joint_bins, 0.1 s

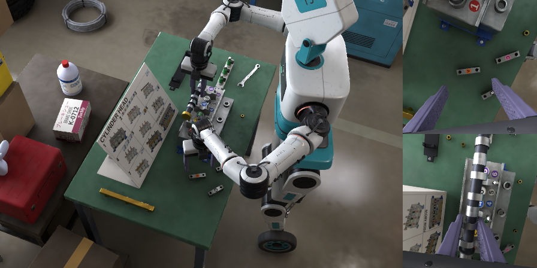R joints 89 18 -80 91 -90 100 -2, 456 -43 1021, -1 0 -100, -96 27 0, 28. L joints 103 53 -115 113 92 -74 -17, 420 245 922, 0 0 -100, -96 -27 0, 90. Torso joints 403. Base. Camera 401 1168 2517, 1 -56 -83, -100 -8 4

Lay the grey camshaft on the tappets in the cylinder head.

128 123 126 127 127 126 132 0 128 128 128 128 128 128 128 179 127 128 128 128
